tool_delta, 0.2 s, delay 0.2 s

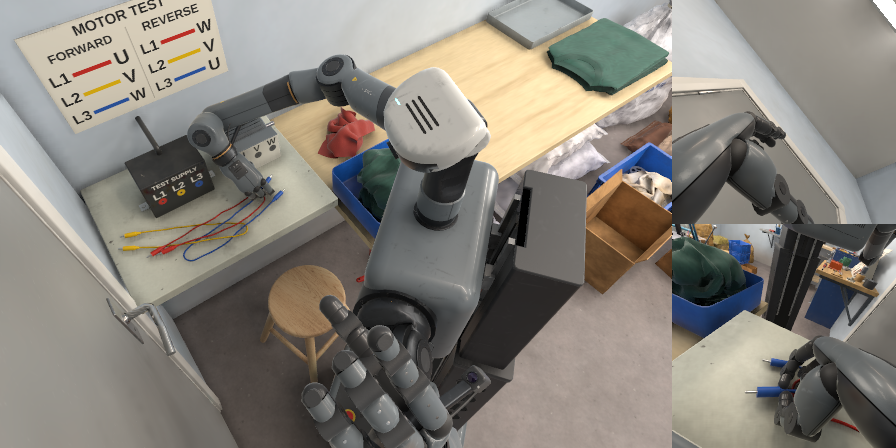R -205 978 783, 21 95 24, 59 7 -80, 0, tips 16 36 107, 24 53 109, 6 44 64, -13 41 57. L 5 303 119, -57 -58 58, -18 78 60, 96, tips 17 13 122, 29 -106 123, 6 -107 125, -18 -107 121. Base. Camera 986, -1 83 56, 100 1 0

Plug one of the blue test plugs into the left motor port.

R507508475527480471500t502504498i500496497m500500499r500501499 L500500500500500500500t500500500i500500500m500500500 B500500500
